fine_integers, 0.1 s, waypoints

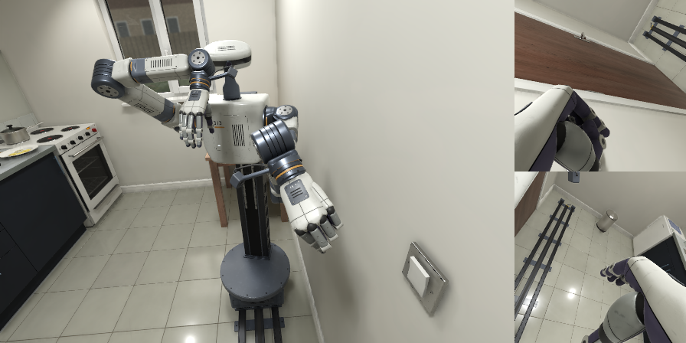R 382 5 1287, 0 0 -100, 100 0 0, 96, tips 15 -12 123, 21 106 124, 4 106 125, -13 107 122, -28 104 102. L 694 351 1185, -3 47 -88, -97 -21 -8, 0, tips 21 -44 80, 17 -48 125, 6 -43 75, -10 -40 66, -22 -39 60. Base. Camera 1036 323 1532, -85 -21 -47, -20 98 -7
38175,508,128749,-22212,-22203,-15,9600,1493,-1204,12306,2111,10565,12424,395,10633,12532,-1255,10669,12163,-2814,10436,10223,69352,35123,118456,-21455,17014,4548,0,2078,-4406,8020,1716,-4793,12456,604,-4348,7455,-991,-3989,6598,-2201,-3874,5977,0,0,0

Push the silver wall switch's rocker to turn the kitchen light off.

38185,570,128744,-22213,-22207,-2,9600,1492,-1200,12307,2112,10562,12425,393,10631,12533,-1256,10666,12164,-2815,10434,10224,70961,39172,117622,-20646,14476,6384,0,2154,-4497,8013,1680,-4758,12469,603,-4347,7445,-989,-3989,6587,-2241,-3832,6014,-38,-13,-5
